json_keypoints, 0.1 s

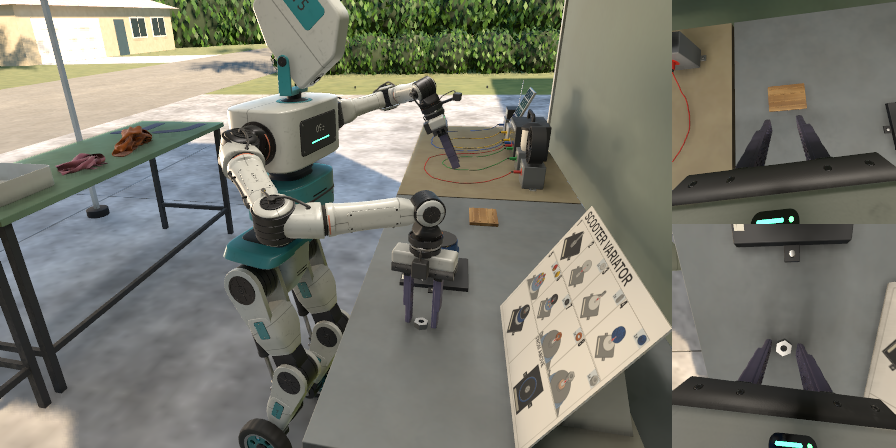R 544 -295 21, 0 0 -100, 100 5 0, 46. L 449 353 190, 41 11 -91, 27 -96 0, 46. Base. Camera 781 -1136 625, -43 81 -40, 89 45 -3
{"right": {"points": [544.4, -294.4, 141.0, 511.2, -296.2, 21.1, 577.0, -293.3, 20.9]}, "left": {"points": [400.0, 339.4, 298.4, 457.7, 321.4, 189.6, 439.9, 384.8, 189.6]}, "base": [0.0, 0.0, 0.000]}

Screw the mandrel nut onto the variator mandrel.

{"right": {"points": [544.2, -294.5, 134.0, 531.2, -295.3, 14.0, 557.0, -294.2, 14.0]}, "left": {"points": [400.2, 339.3, 298.3, 457.9, 321.2, 189.6, 440.1, 384.6, 189.5]}}
